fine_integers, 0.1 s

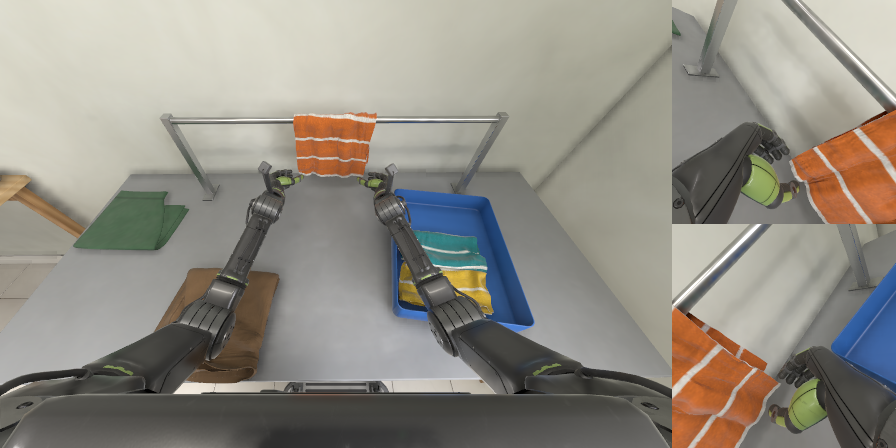R 701 -102 132, 73 62 -29, 58 -78 -24, 39, tips 15 20 124, 21 74 126, 4 74 125, -13 75 122, -28 76 109. L 700 140 143, 73 -62 -28, -58 -79 22, 39, tips 15 -20 125, 21 -74 126, 4 -74 125, -13 -75 122, -28 -76 109. Base. Head 0 52. Camera 99 0 651, 61 0 -79, 0 -100 0
70073,-10162,13199,-20999,-4887,-14248,3916,1486,2001,12418,2101,7411,12576,405,7423,12538,-1273,7476,12153,-2796,7625,10941,70049,14027,14280,20995,-5034,14448,3933,1490,-1995,12454,2111,-7424,12555,397,-7431,12516,-1267,-7469,12209,-2793,-7617,10910,0,0,0,4,9085

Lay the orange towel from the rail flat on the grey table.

70598,-9954,12969,-20998,-4833,-14383,3937,1500,1986,12420,2098,7415,12573,407,7427,12534,-1270,7480,12150,-2791,7642,10940,70574,13852,14148,20992,-4977,14583,3955,1503,-1972,12455,2108,-7428,12553,400,-7436,12513,-1264,-7474,12206,-2789,-7634,10909,2,-4,2,7,9087
